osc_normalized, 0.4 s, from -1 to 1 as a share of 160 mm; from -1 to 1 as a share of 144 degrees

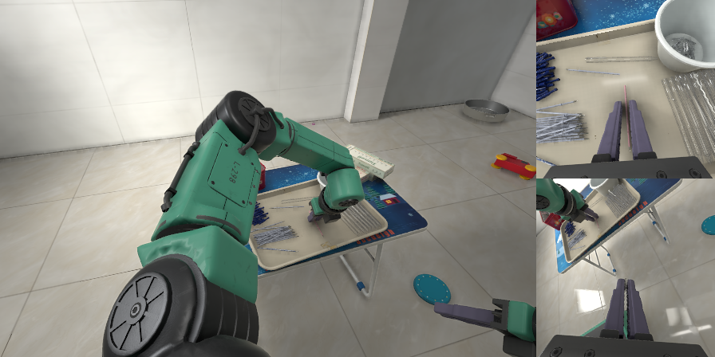R 459 164 588, -7 66 -75, 71 -50 -50, 4. L 437 523 488, 9 49 -87, 99 -16 0, 11. Camera 88 80 1049, 33 72 -61, 91 -42 0

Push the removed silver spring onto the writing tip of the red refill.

[0.000, -0.001, 0.000, 0.000, 0.000, 0.000, 0.99, -0.005, 0.002, -0.007, 0.001, 0.000, 0.000, 0.99]
